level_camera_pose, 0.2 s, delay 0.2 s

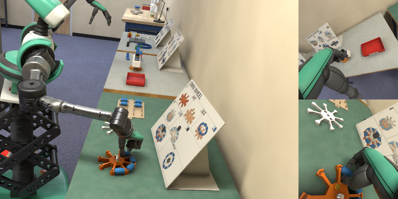R -7 644 998, -2 100 2, 49 -1 87, 10, tips 15 30 124, 15 65 125, 7 45 62, -10 42 56, -22 42 51. L -268 315 1912, 0 100 0, -94 0 -33, 96, tips 15 12 123, 21 -106 124, 4 -106 125, -13 -107 122, -28 -104 102. Base. Camera 663, 5 38 92, 99 -13 0
R498661500498600502549499587010t500500500i500500500m500500500r500500500l500500500 L433579728500600500406500467096t500500500i500500500m500500500r500500500l500500500 B500500500

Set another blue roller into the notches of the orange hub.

R498650507498600502545499589014t500497500i500503500m500499506r500500503l501498503
